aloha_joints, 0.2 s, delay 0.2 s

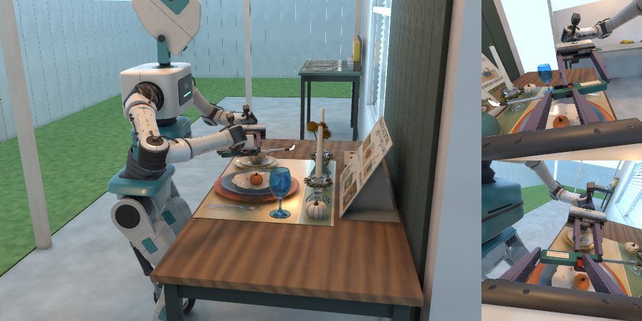R joints 49 63 -62 118 -53 56 -71, 334 -65 163, -17 88 -45, 98 20 2, 97. L joints 22 46 -43 118 106 -37 122, 392 -11 157, 15 -97 -21, -99 -16 1, 48. Torso joints 330. Base. Camera 611 -1765 679, -14 94 -31, 99 14 -3
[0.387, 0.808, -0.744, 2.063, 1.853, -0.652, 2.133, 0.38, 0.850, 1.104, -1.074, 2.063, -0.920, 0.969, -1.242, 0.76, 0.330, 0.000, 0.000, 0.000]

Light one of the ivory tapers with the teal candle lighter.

[0.385, 0.811, -0.741, 2.061, 1.853, -0.648, 2.135, 0.44, 0.851, 1.105, -1.075, 2.063, -0.918, 0.981, -1.242, 0.68, 0.330, 0.000, 0.000, 0.000]
